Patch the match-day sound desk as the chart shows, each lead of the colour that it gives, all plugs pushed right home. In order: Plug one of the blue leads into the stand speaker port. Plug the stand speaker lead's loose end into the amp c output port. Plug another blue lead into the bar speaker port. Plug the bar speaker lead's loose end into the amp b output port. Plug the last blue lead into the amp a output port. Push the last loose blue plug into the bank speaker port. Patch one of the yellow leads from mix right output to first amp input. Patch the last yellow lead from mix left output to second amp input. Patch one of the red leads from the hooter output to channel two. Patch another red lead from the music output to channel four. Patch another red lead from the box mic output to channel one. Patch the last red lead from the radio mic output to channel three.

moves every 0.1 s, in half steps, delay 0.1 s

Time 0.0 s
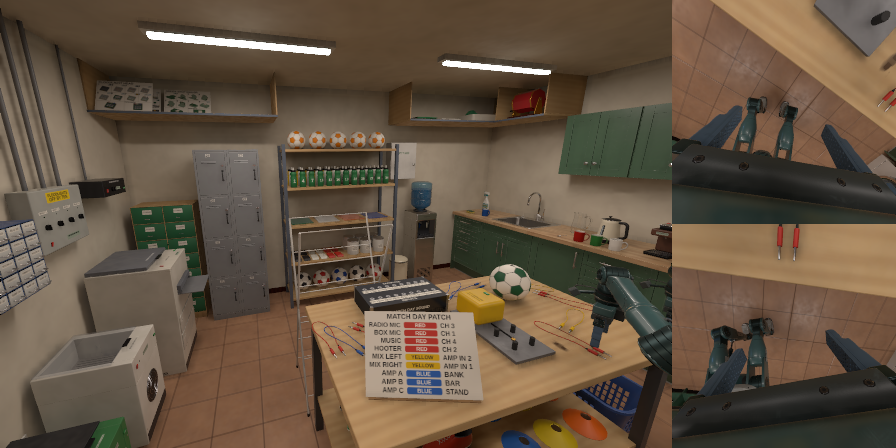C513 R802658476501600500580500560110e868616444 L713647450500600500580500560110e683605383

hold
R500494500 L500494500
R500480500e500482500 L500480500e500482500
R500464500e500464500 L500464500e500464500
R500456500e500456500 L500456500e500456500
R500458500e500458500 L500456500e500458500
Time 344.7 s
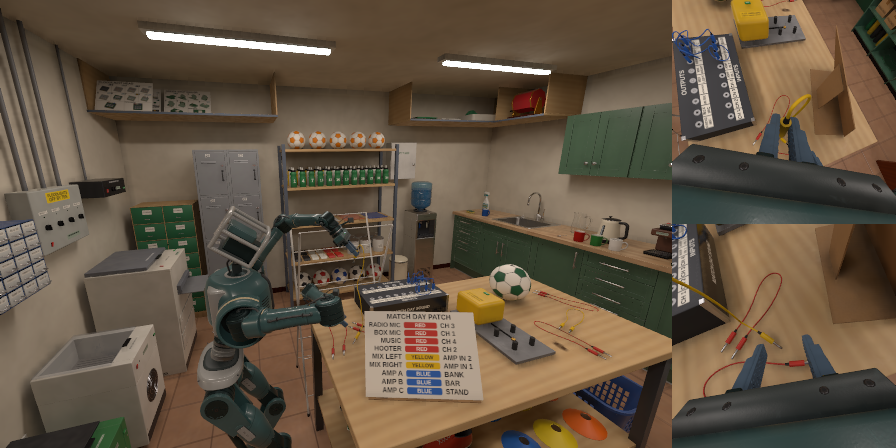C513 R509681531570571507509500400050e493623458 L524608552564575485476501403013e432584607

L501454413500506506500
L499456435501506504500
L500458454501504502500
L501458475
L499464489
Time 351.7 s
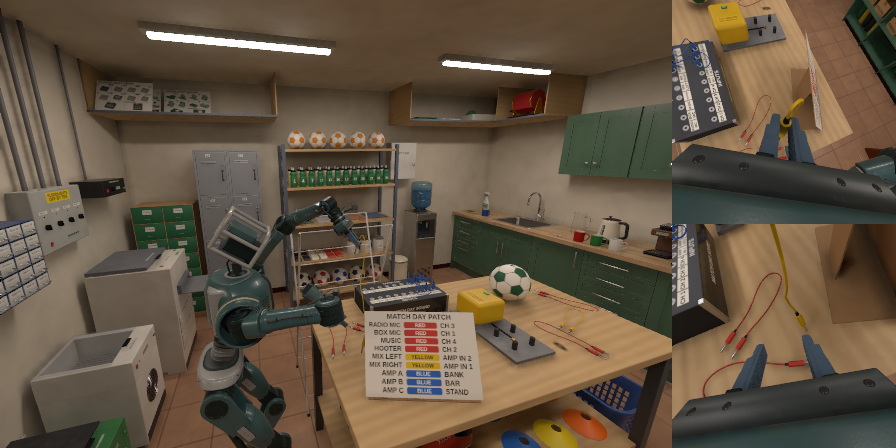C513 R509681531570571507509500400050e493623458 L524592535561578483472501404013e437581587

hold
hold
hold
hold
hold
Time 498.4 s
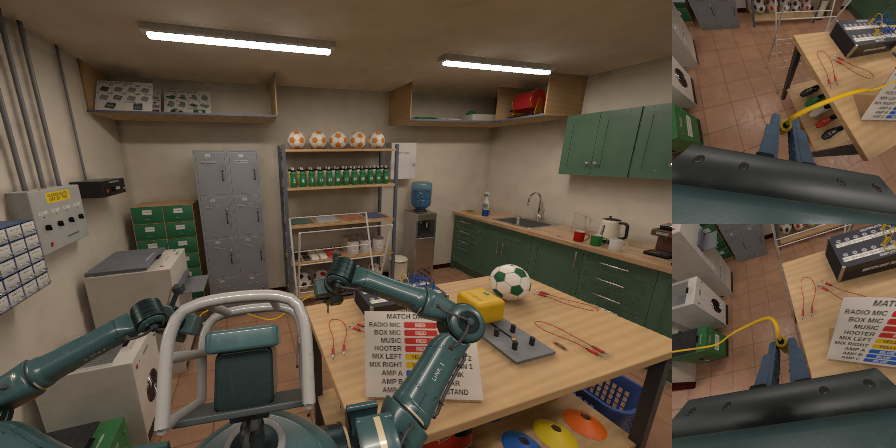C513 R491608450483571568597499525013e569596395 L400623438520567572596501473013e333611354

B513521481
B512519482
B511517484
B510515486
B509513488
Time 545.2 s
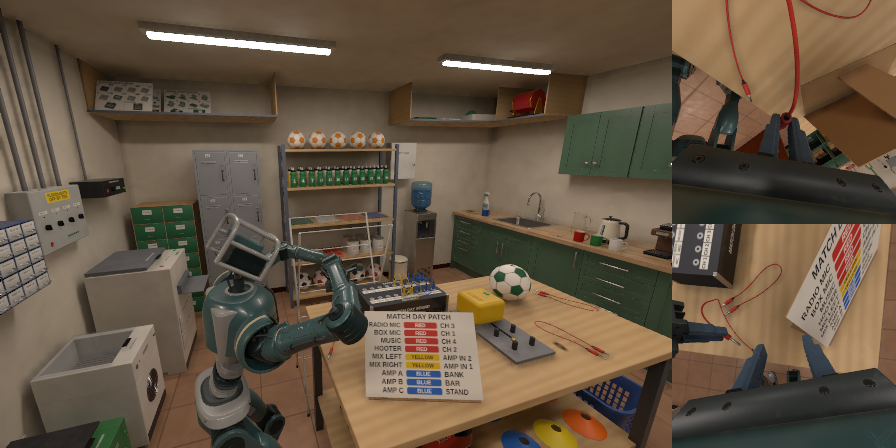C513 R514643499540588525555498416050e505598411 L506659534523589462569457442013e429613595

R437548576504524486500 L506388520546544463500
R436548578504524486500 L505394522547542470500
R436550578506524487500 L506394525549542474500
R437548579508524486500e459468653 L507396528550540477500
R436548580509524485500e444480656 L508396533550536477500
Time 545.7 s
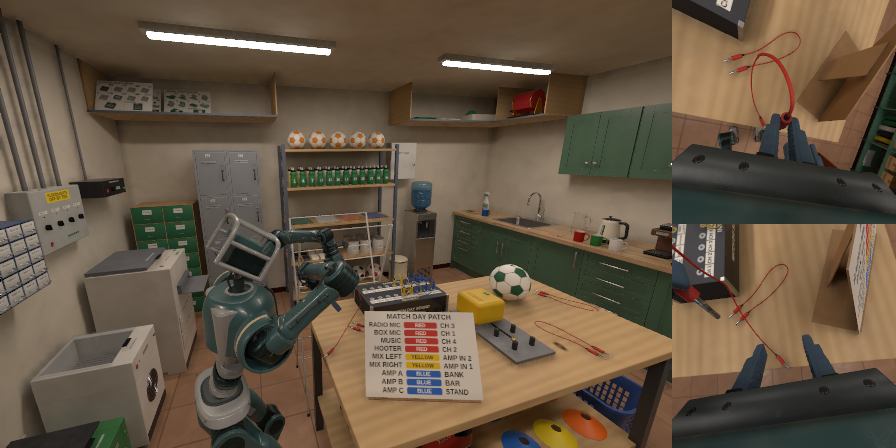C513 R496656520557580517534496406050e500585450 L507629541540591491527479406013e425597587

R435550579508524484500e434498652 L509394539550530477500
R439550575507520485500 L509394543549522474500
R454552568507516488500 L510396541547516473500e469458478
R485564552507512493500 L510404537540510473500e469464481
R515570533503506495500 L510422530531506477500e474476489
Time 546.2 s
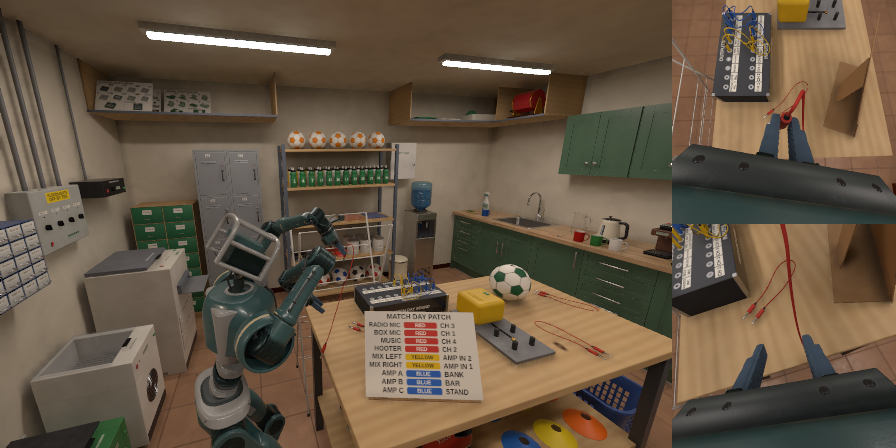C513 R483671539569571511516499401050e484590484 L510600552561577519507519402013e418585581

R529558518 L508446521520504482500
R525542509 L503466514512502488500
R513522501 L501484506506500494500
L500496500
hold
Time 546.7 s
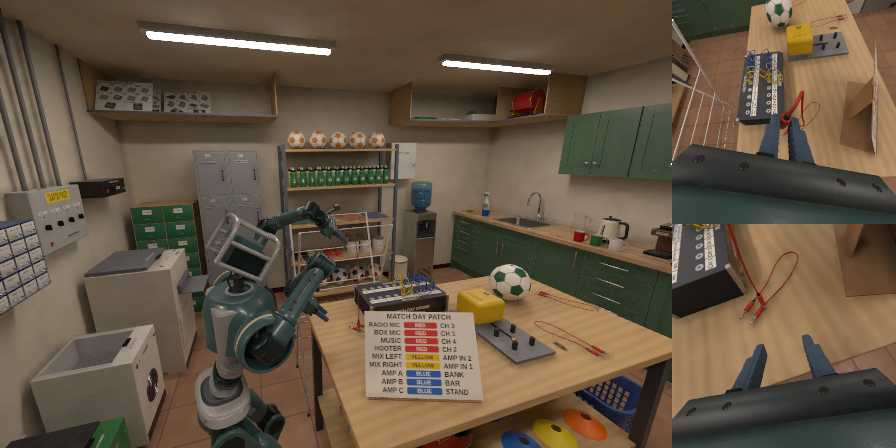C513 R487681542570571511516500401050e485596488 L511592555568568526507530405013e415583580

hold
hold
hold
hold
R502500501
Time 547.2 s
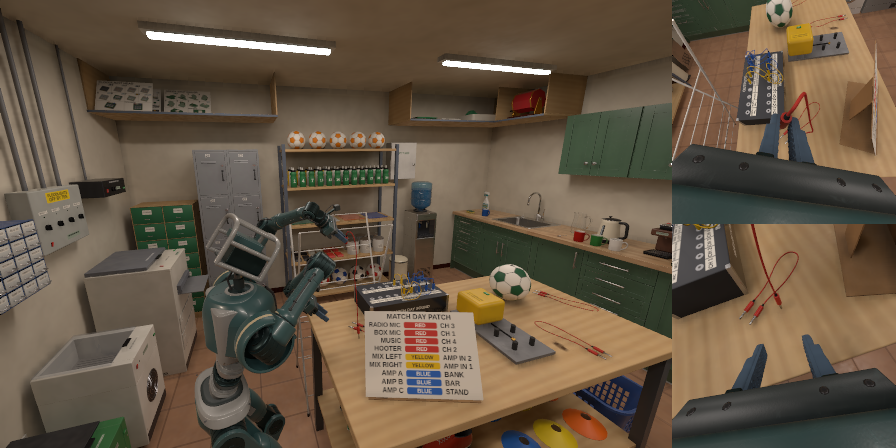C513 R487681542570571511516500401050e485595488 L511592555568568526507529405013e415583580

hold
hold
hold
hold
hold
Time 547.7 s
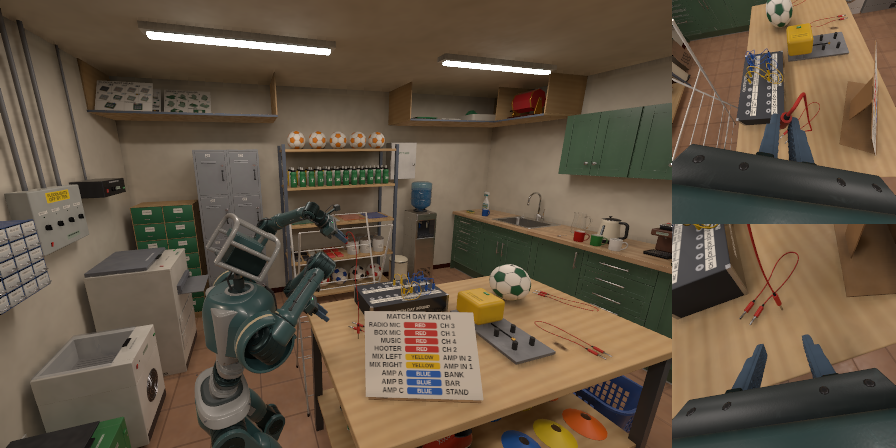C513 R488681542570571511516500401050e486596488 L511592555568568526507529405013e415583580

hold
hold
hold
hold
hold
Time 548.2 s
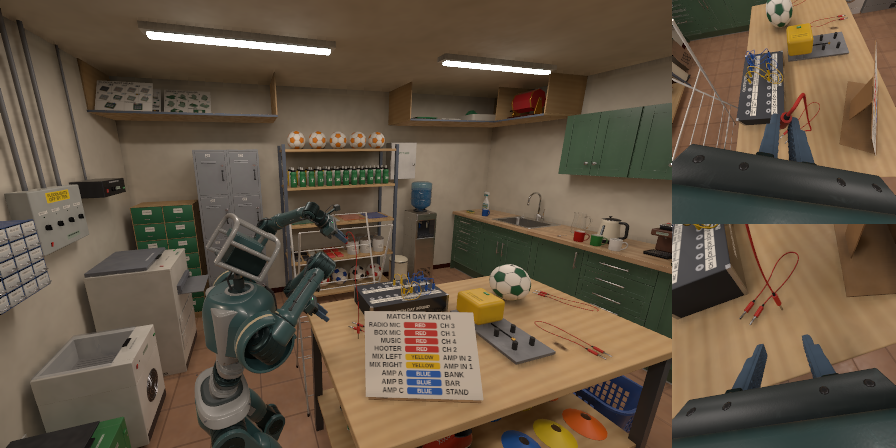C513 R488681542570571511516500401050e486596488 L511592555568568526507529405013e415583580

hold
hold
hold
hold
hold
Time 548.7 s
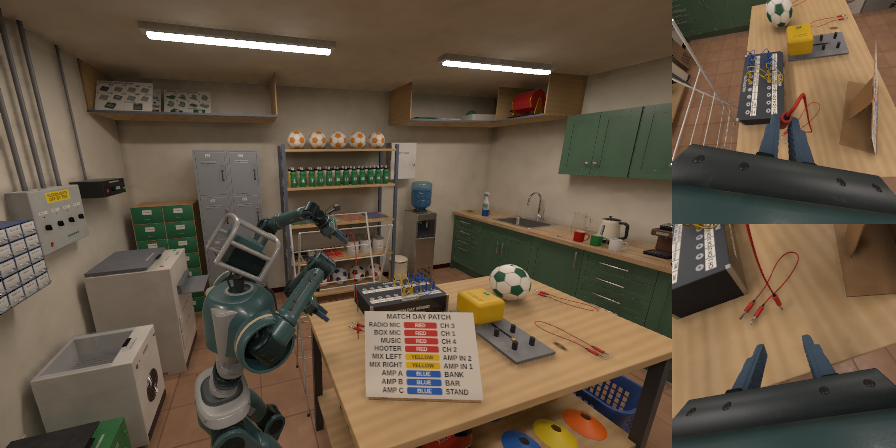C513 R488681542570571511516500401050e486596488 L511592555568568526507529405013e415583580

R514508504
R531520507497500501500
R551532513493502503500e532534501
R565540517491502504500e546550498
R570542515491500504500e539548498
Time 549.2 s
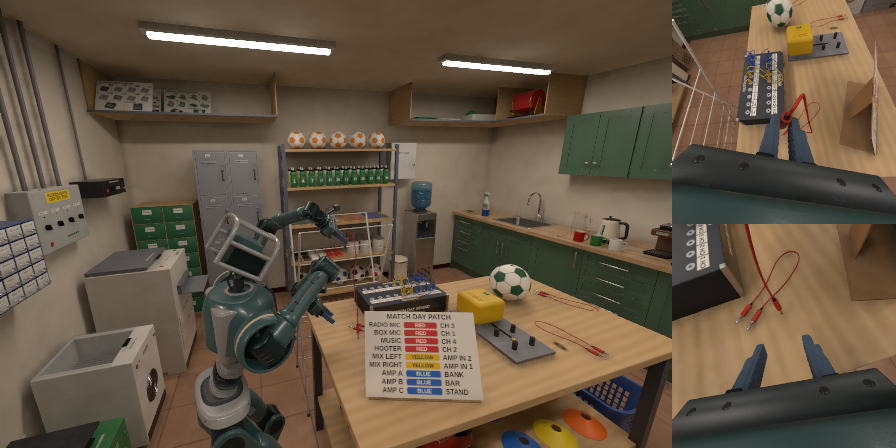C513 R498687544569572507515495401050e492603489 L511592555568568526507529405013e415583580

R569542517492500502500
R568540519493500503500e531548500
R568540516493500503500e536556494
R561536512494500501500e525546497
R550530510
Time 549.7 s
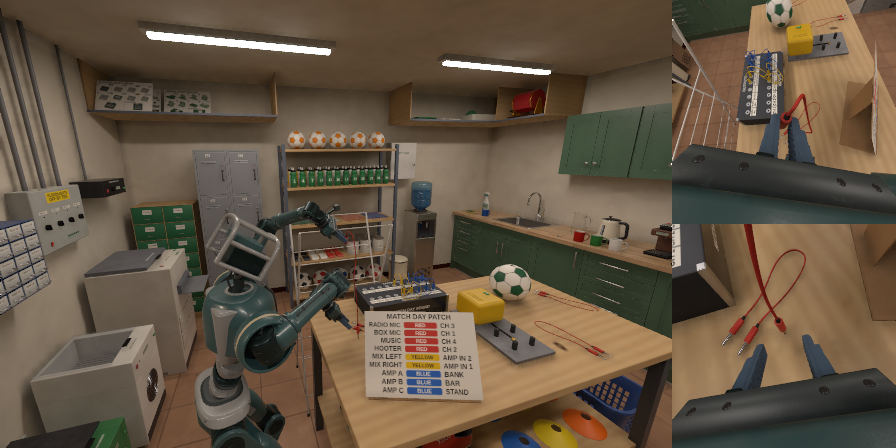C513 R517699549567574501515488402050e500616488 L511592555568568526507529405013e415583580

R541524509
R539522505
R532518506
R523512505e510520495
R511506502e510518495
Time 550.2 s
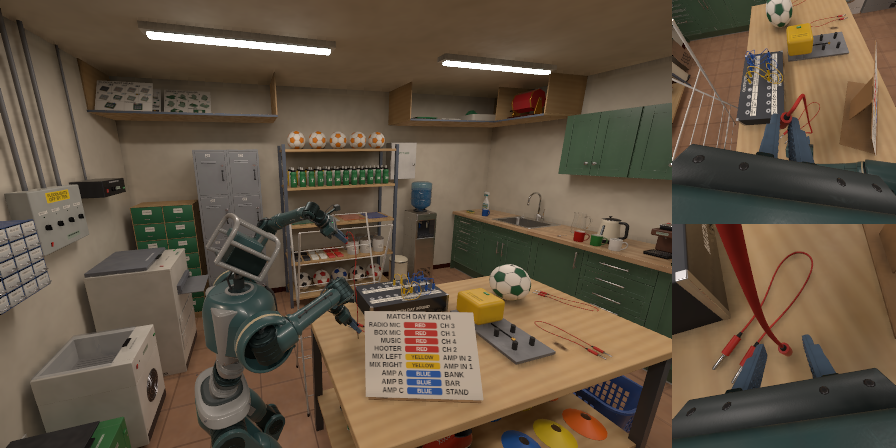C513 R526704551567574501515488402050e502622488 L511592555568568526507529405013e415583580

Re504506498
hold
hold
hold
R500500500500500500460
R500500500500500500460
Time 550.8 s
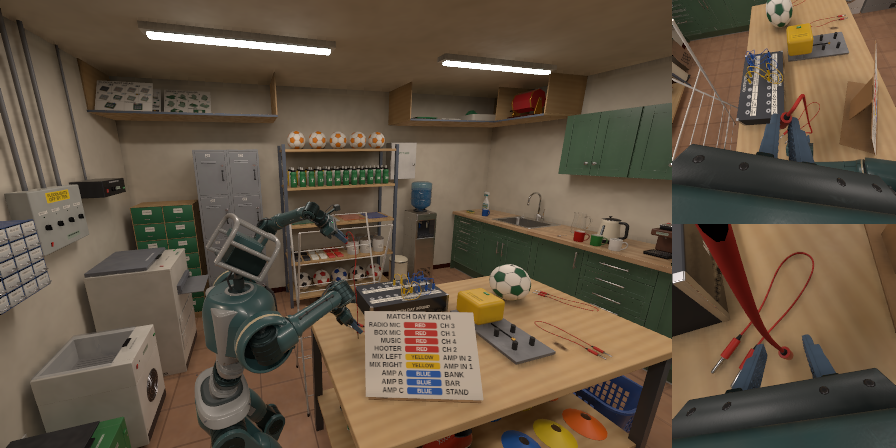C513 R526704551567574502515488402050e503623487 L511592555568568526507529405013e415583580

R500500500500500500460
R500500500500500500460
hold
hold
hold
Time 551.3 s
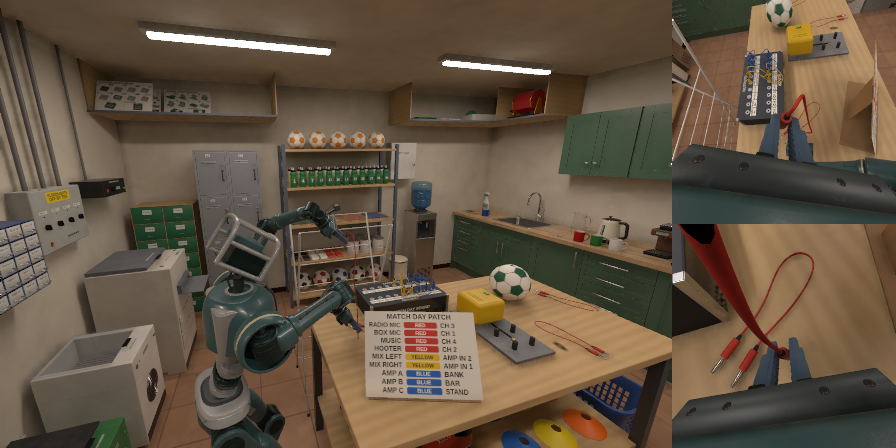C513 R527704550567574501515488402013e503623487 L511592555568568526507529405013e415583580

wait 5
R499502502
hold
hold
hold
R500490500501498503500 L484498511
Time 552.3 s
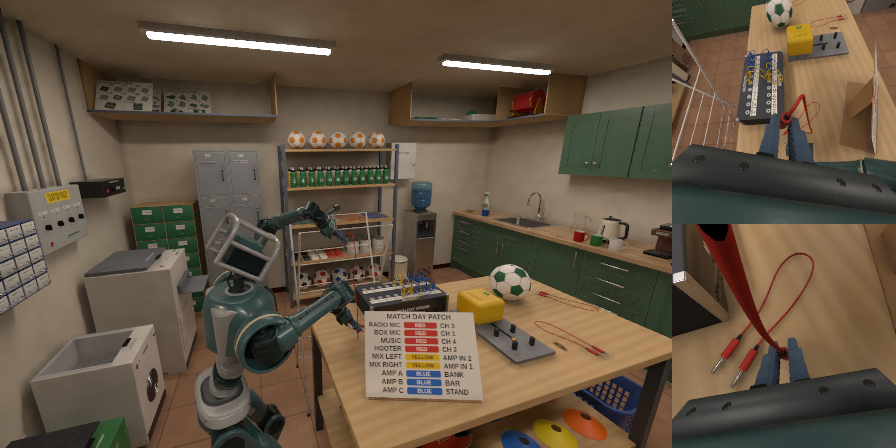C513 R526704551568574501515488402012e503623488 L511592555568568526507529405013e415583580

R500478500501496503500 L465498523498500499500
R500456500502492501500 L439496542494500499500
R498442496502488501500 L417498555493500500500
R498434492502488504500 L408496558493498500500
R500432488502488504500 L409494559493498500500e418528546
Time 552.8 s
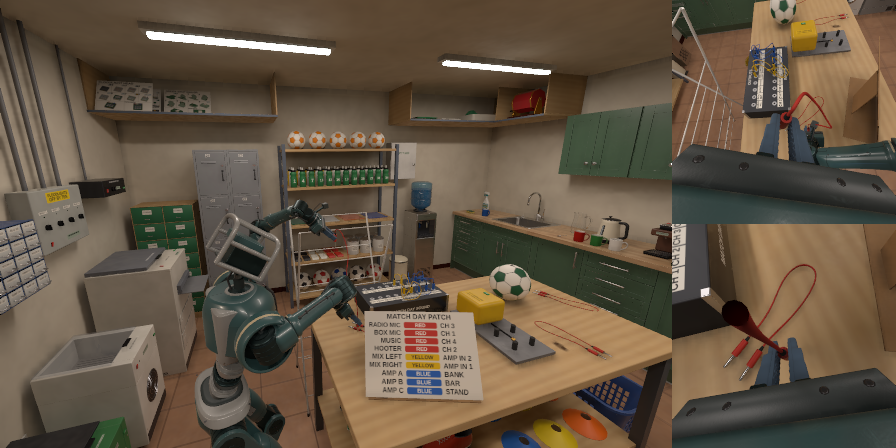C513 R526692550565575508523490403012e505614481 L493591567569568523508525403013e400588592

R501432484502486504500 L410494562492500502500e419532539
R498430480502486504500 L409496564490498501500e420540538
R497426475503486502500 L409506564491498499500e422548534
R497422467503486502500 L414520562491498499500e424556531
R497414458503484502500 L425542560490498501500e428566529
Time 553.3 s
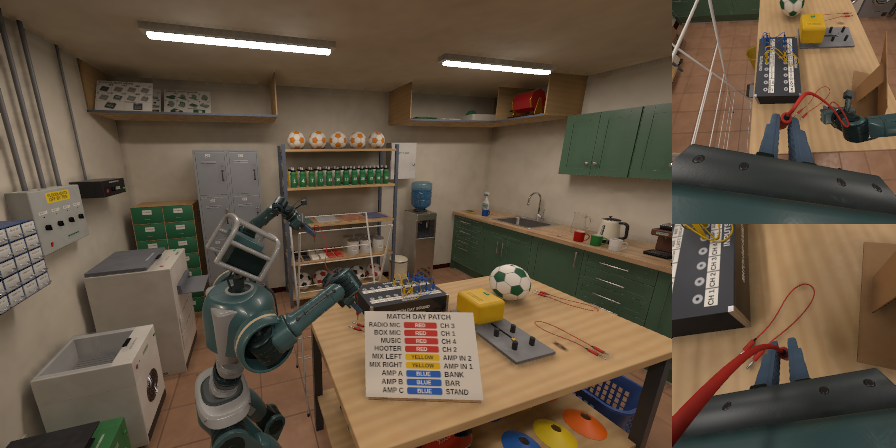C513 R526672543561577519537494407012e508601464 L468593584569570518509516402013e377600602

R498410450502482504500 L438560551490498501500e434570523
R498408442502482504500 L457574539490498501500e442570518
R497412437505482503500 L476580523487498502500e455562512
R497416432503482502500 L496582507487498502500e470548507
R496418427503484502500 L511582490490500501500
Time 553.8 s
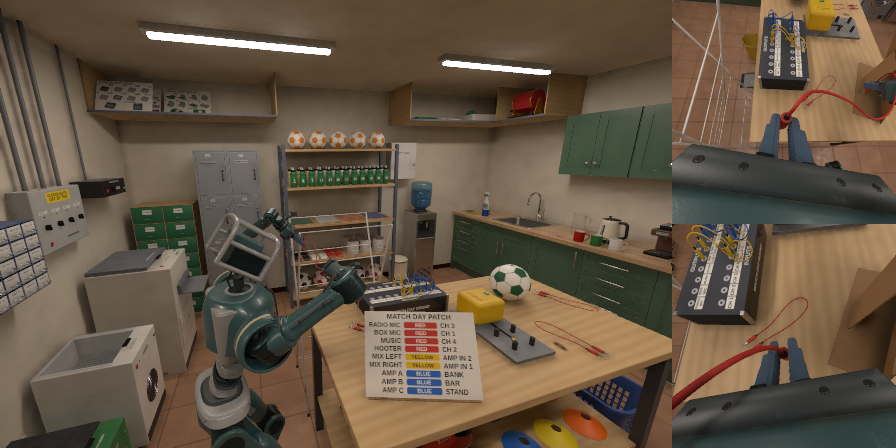C513 R525647527555577532552498415012e508592436 L458613593569571512511506401013e363618607

R495422424503486502500 L526578474493500500500
R497424421502488501500 L538572462493498500500
R499426417502492501500e476508410 L546564448
R499434422 L548554441
R498450438 L540538447
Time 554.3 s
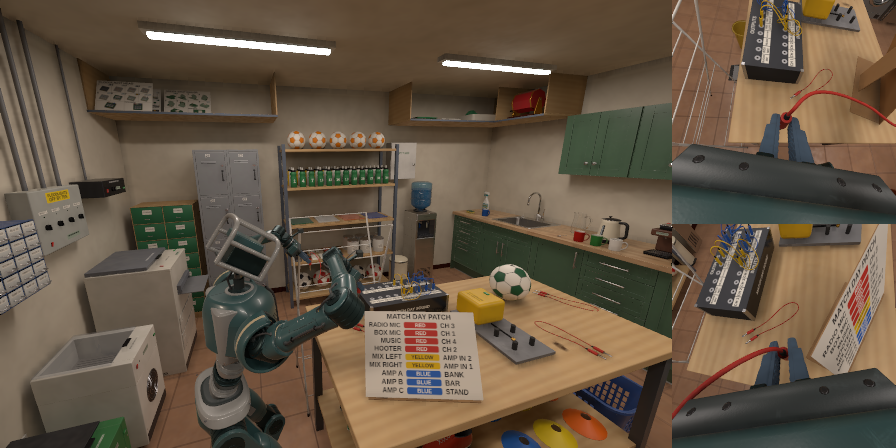C513 R524626506551577539560501420012e502595409 L469632581569572509512501401013e368619609

R499468460 L528522463
R501484479 L516510482
hold
hold
hold
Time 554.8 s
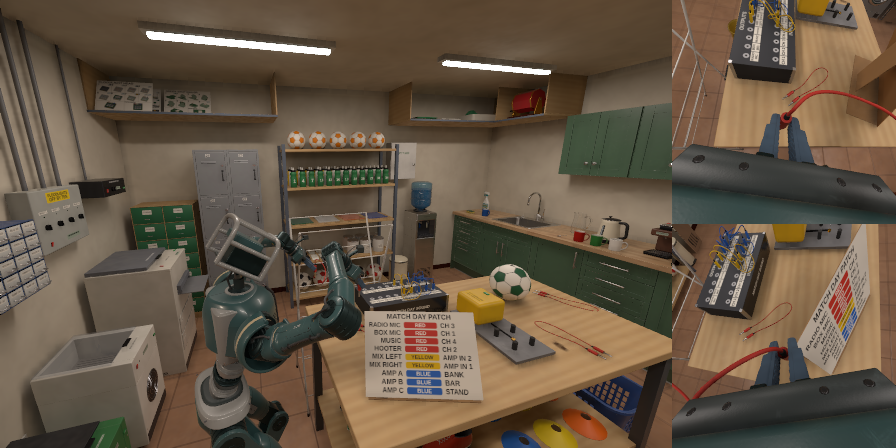C513 R524622500551577539560501420012e501596405 L473635576569572509511501401013e373617609

hold
hold
hold
B504502491
B512505475
L502502501 B519508458
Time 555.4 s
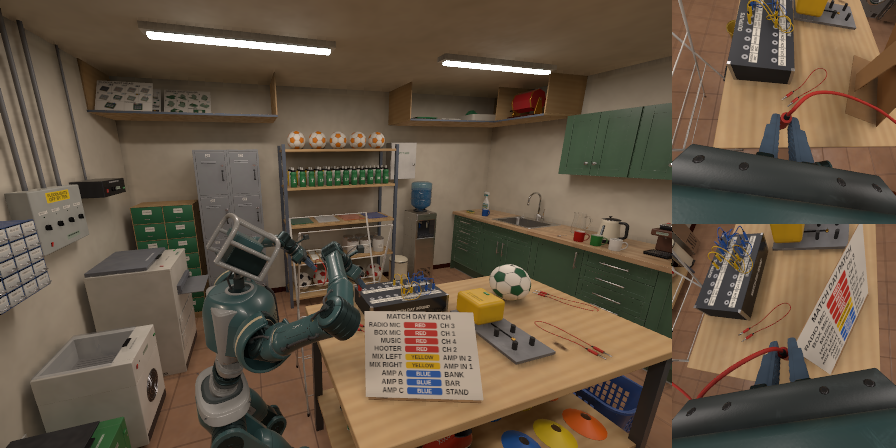C513 R525621498552577537557501418012e500596404 L477634576569572506508501400013e379617612

R503502502 B525510445
B527510440
B526510443
B521508453
B514505469
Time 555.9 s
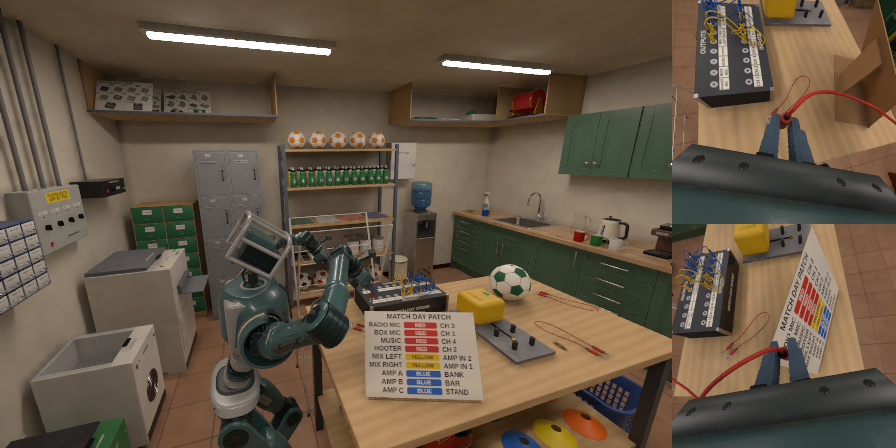C513 R537622484558577525539501408012e491596397 L505635570569572492487501401013e416617625

B505502487
hold
hold
hold
hold
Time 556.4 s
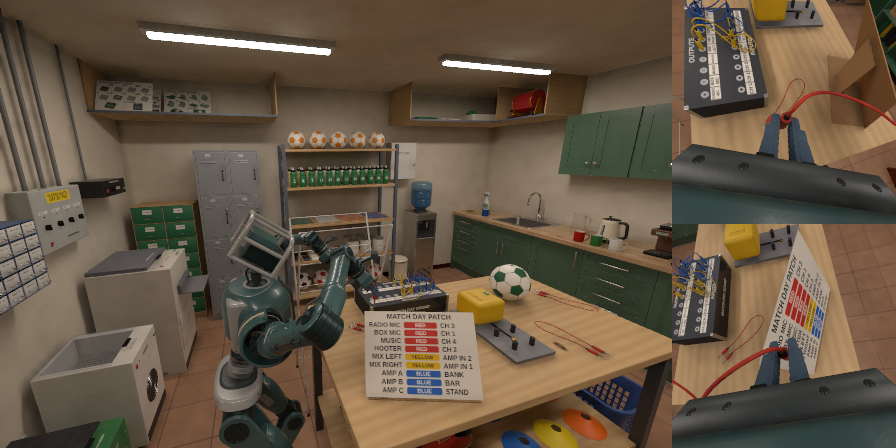C513 R537622482559577524537501407012e490596396 L507635569569572490485501401013e419617626

hold
hold
hold
hold
hold
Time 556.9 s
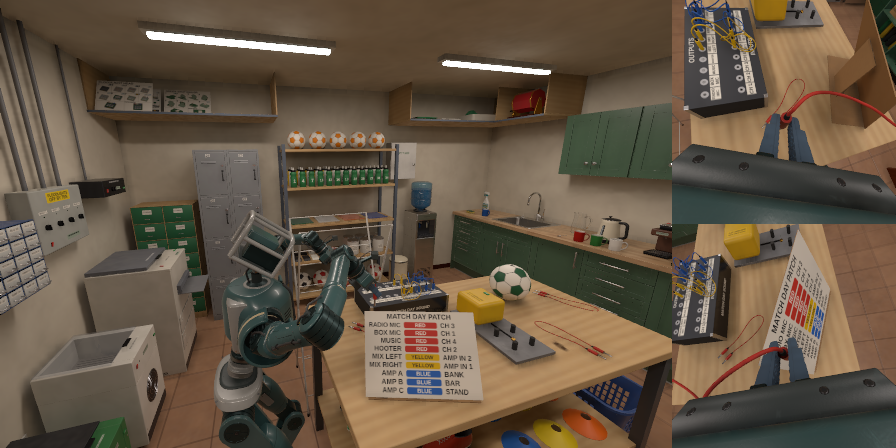C513 R537622482559577524537501407012e490596396 L507635569569572490485501401013e420617626

hold
R498498501 L516490501500498500500
R497496503500498500500 L537478503500496500500
R499492510500496500500 L565466507499490502500
R499488518500494500500 L586458513499486502500
R505488526500494500500 L598458523499484502500e569460466
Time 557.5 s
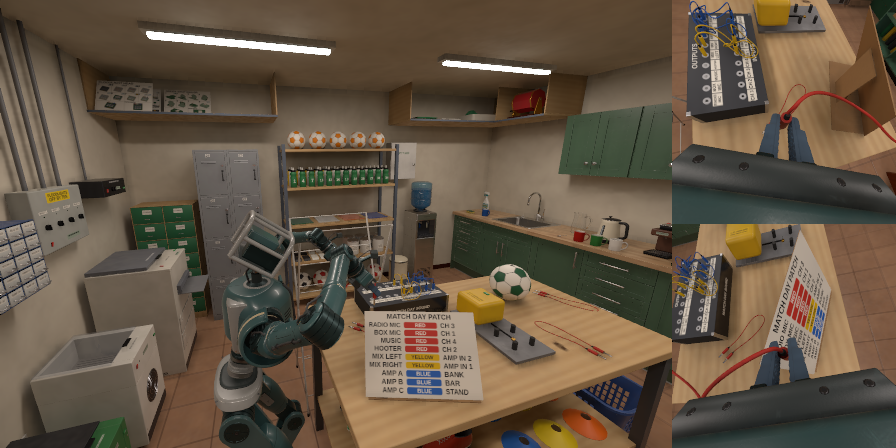C513 R536620483559577525539501408012e491595398 L518629570568573494490501400013e431610622

R511490533500494500500 L600464534500484500500e563466464
R517492541500492500500 L599476546500482500500
R525492549500492500500 L598490556502480501500
R533496558500492500500 L591504567502480499500
R539500564500492500500 L584516575501480498500
